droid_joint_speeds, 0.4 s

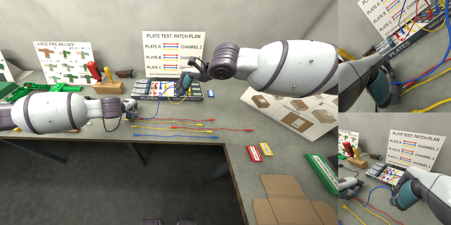R joints 118 51 -92 123 63 -54 81, 661 -28 975, -13 42 -90, 99 14 -8, 0, tips 23 43 153, 25 69 155, 9 56 78. L joints 104 63 -102 124 27 -63 81, 656 247 783, 7 4 -100, -100 -1 -7, 12, tips 24 -35 133, 29 -80 135, 9 -54 89. Torso joints 406. Base. Camera 222 3 1351, 63 3 -78, 4 -100 0

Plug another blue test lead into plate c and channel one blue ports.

[0.00, 0.00, 0.00, 0.00, 0.00, 0.00, 0.00, 1.00, -0.004, 0.000, -0.002, 0.000, 0.000, 0.000, 0.000, 0.000, 0.000, 0.05, 0.08, 0.03, 0.04, 0.08, 0.01, -0.07, 0.89, 0.000, 0.000, 0.000, -0.004, 0.000, 0.000, 0.000, -0.001, 0.003, 0.000, 0.000, 0.000, 0.000]
